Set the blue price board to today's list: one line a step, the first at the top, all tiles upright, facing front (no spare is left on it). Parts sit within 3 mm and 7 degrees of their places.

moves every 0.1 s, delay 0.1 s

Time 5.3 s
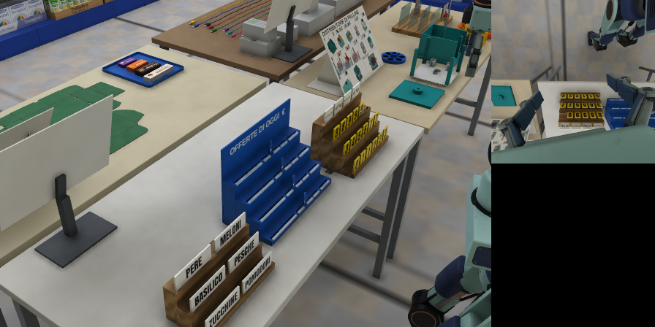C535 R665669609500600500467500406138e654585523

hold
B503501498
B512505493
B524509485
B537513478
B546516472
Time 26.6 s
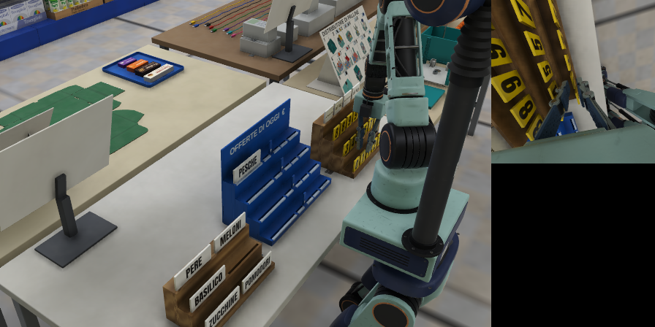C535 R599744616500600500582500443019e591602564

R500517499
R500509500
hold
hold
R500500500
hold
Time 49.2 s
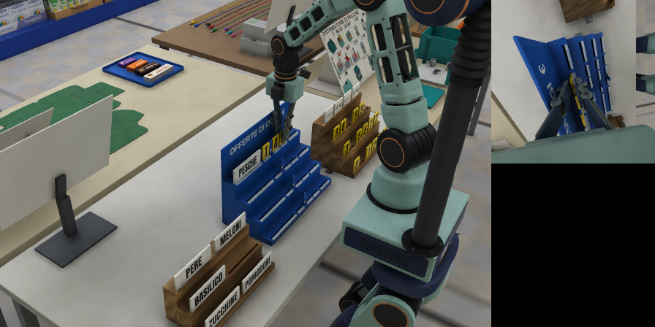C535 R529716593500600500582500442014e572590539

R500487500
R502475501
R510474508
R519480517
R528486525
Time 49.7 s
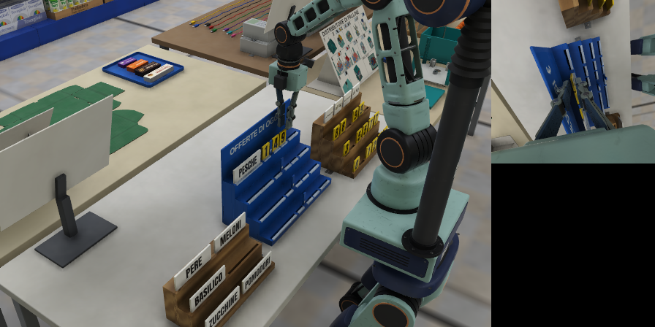C535 R533706596500600501582500442014e576588535

R534489530
R537492535
R539496537500500500505
R540499539
R540500539
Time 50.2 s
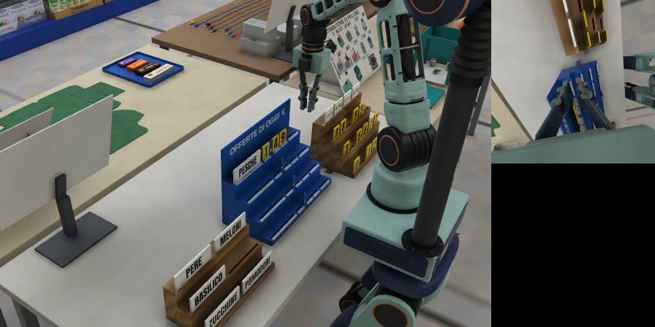C535 R551702613500600500582500442016e580589540

R540502539e503510523
R539505539
R535508537
R533510535
R527513530
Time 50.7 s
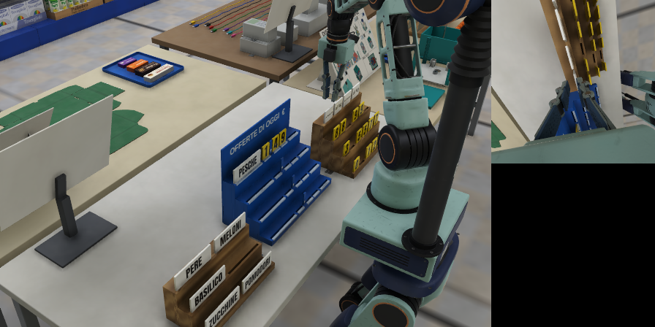C535 R573705636500600499582500442019e584597557

R520516523
R510520512
R503521504
R500516500
R500509500
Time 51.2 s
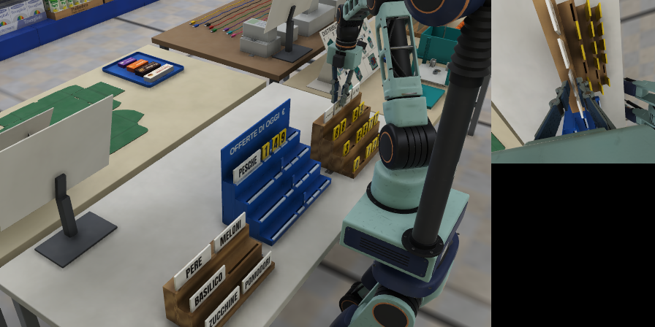C535 R579714642500600500582500442019e585603564

hold
hold
R499500499
hold
R500500500
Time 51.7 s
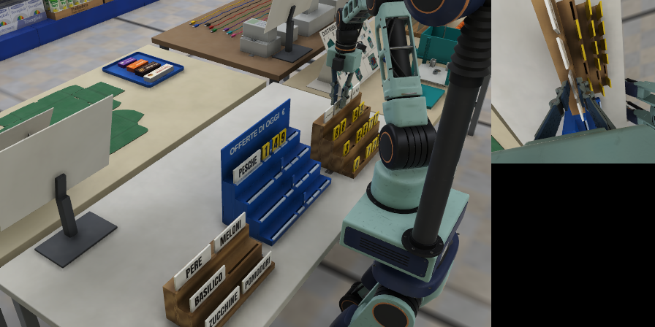C535 R579716642500600500582500442019e585603565

hold
hold
hold
R500500500500499500481
hold
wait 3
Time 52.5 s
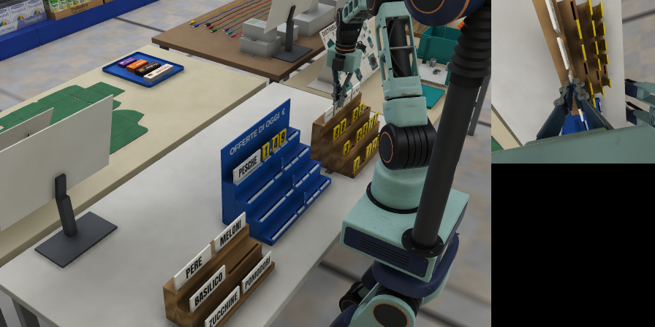C535 R579716642500600500582500443004e585603565

hold
R500493500
R500481500
R498470501
R495464504
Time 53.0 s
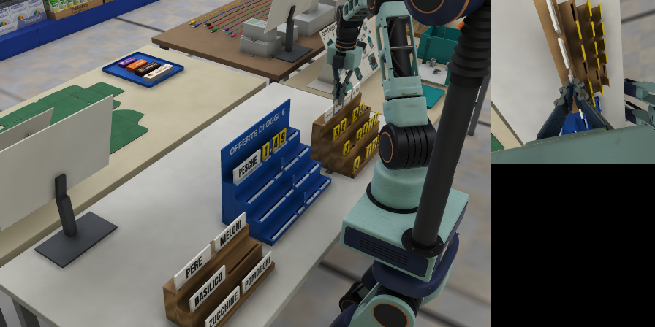C535 R579712642500600500582500443003e585602563

R490465502
R485470494
R478477484
R472484474
R467492467
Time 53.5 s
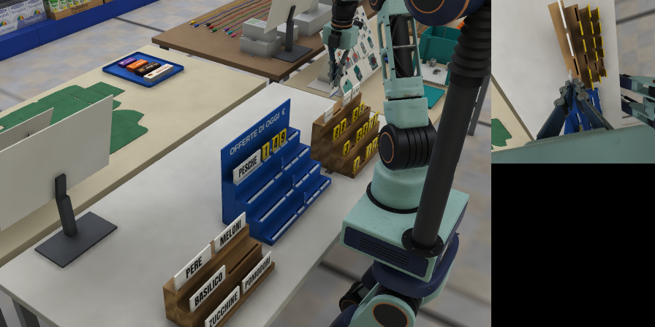C535 R571695638500600501582500443003e583595554

R464498462
R463504460
R463509461
R464513462
R465517464
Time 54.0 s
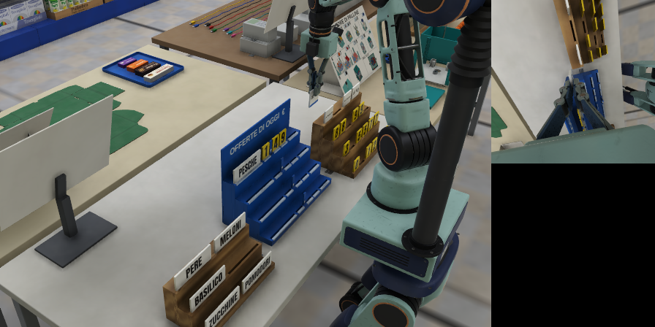C535 R553695619500600501582500443003e580590543

R468519470
R473521476
R482522484
R492523493
R499519499
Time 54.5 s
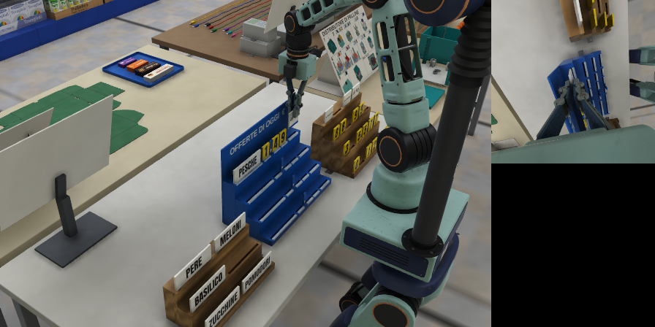C535 R538706605501600501582500443003e576590540

R501511501
R501504500500501500500
hold
R500500500500500500500
hold
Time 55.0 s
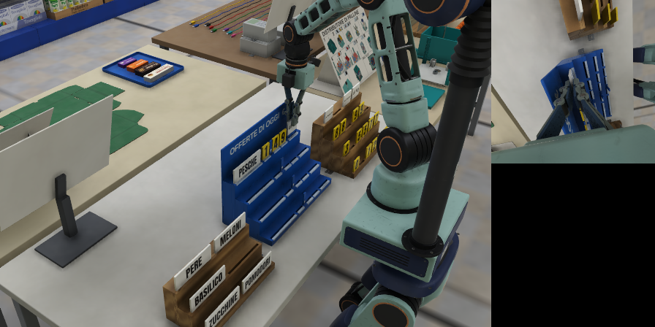C535 R537712604500600500582500443003e574591542

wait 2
R500501500
R499503500
R499504500
R500505500
R500506500
R500506500
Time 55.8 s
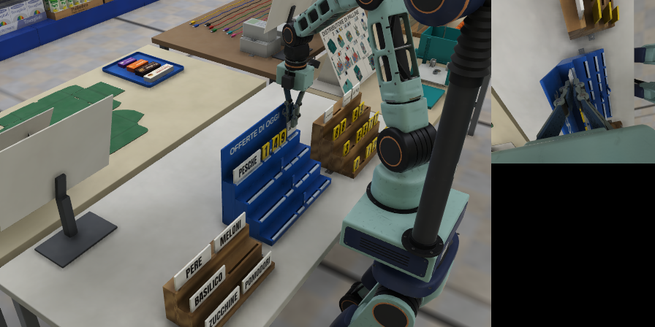C535 R537713604500600500582500443003e574591543

R500506500
R500505500
R500504500
R500502500500500500510
R500501500500500500508
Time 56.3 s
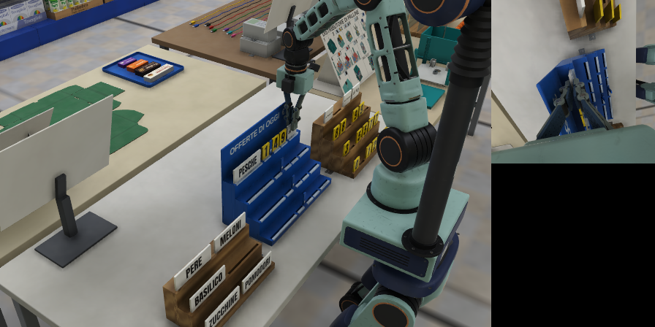C535 R537716604500600500582500443003e573592544

hold
hold
hold
hold
R500487500
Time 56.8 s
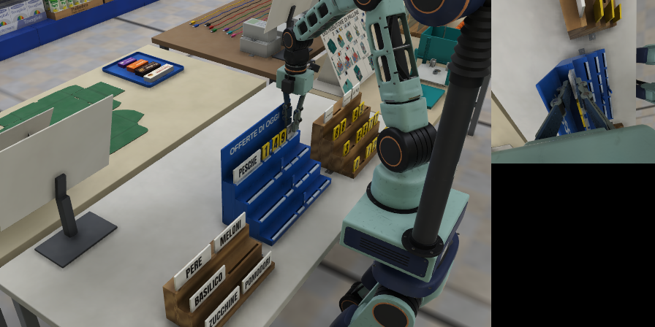C535 R537716604500600500582500443014e573592544

R499476498
R496475489
R491482478
R487488468
R484492460
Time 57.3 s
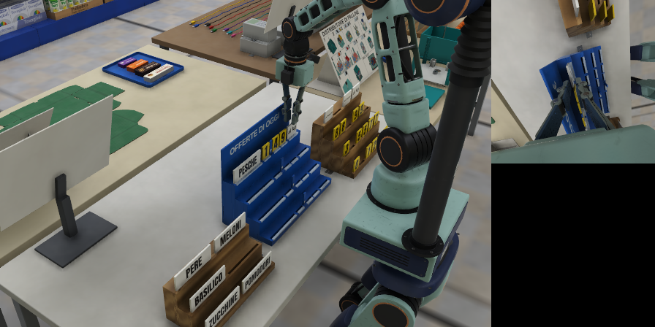C535 R535707599500600500582500443014e576589537

R481495455
R479498451499500500505
R479501450
R479502449
R478503448
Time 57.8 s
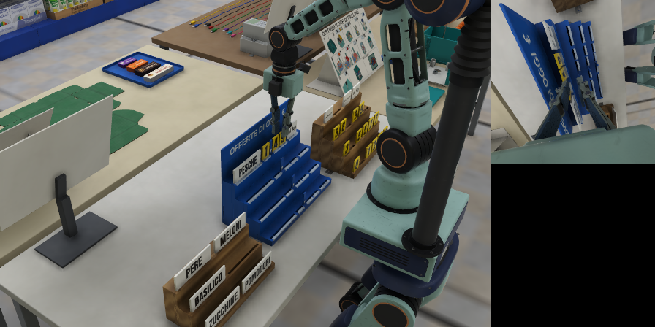C535 R524705572500600501582500442019e578584523

R478504449
R478505450
R477506450
R478506451
R478507450
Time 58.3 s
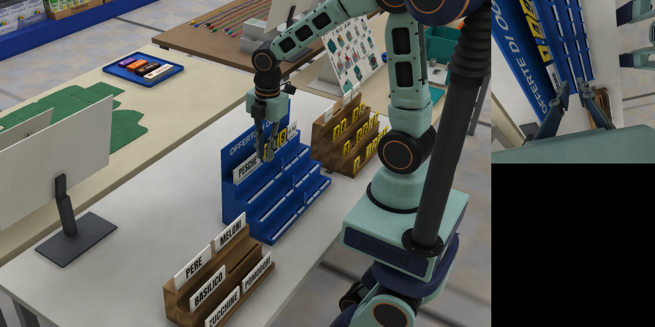C535 R513707547500600501582500442019e577584518

R477508449
R477509450
R478510451
R479511452
R480513455
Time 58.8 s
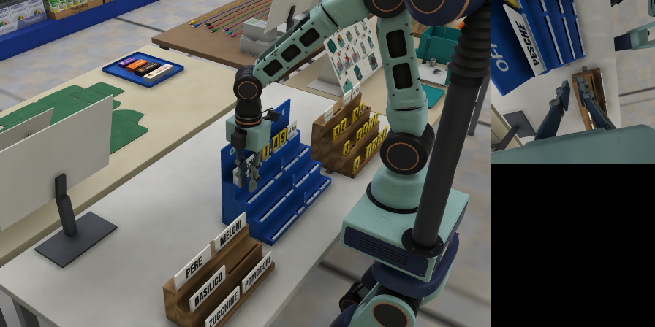C535 R500712517501600501582500443019e566586515

R481515459
R484517467
R488519475
R493521486
R497521495e485508497
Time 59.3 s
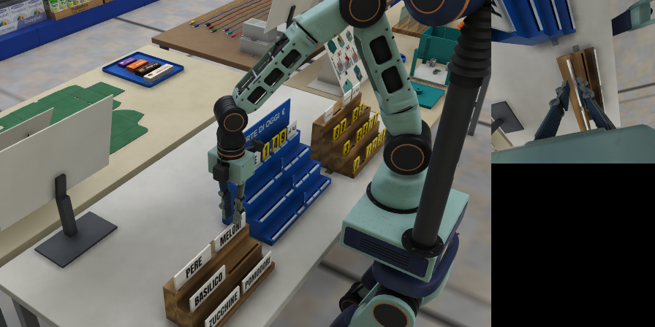C535 R492721499501600500582500443019e553592513

R499515500
R500509501
hold
R501501500
hold
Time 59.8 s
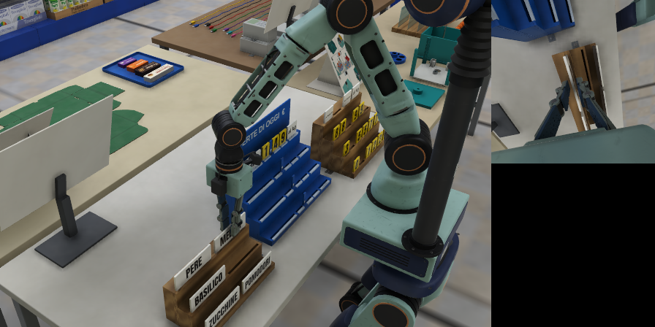C535 R491727499500600500582500443019e550593513

hold
hold
R500500500500500500481
hold
hold
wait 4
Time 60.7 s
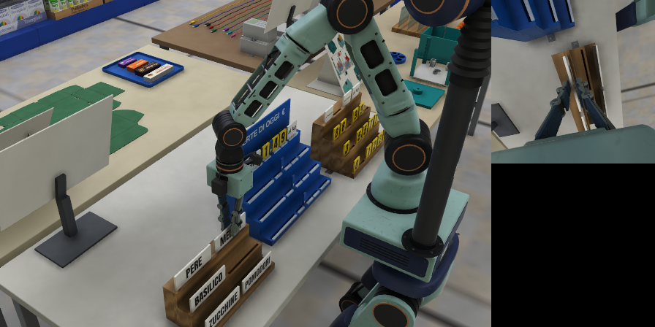C535 R491727499500600500582500443011e550593513

hold
hold
hold
R500493500
R500481500
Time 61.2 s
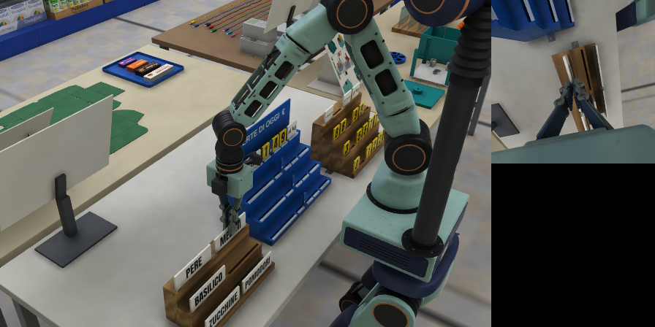C535 R491727499500600500582500443003e550593513

R502474506
R507476517
R511480528
R514485536
R516489541
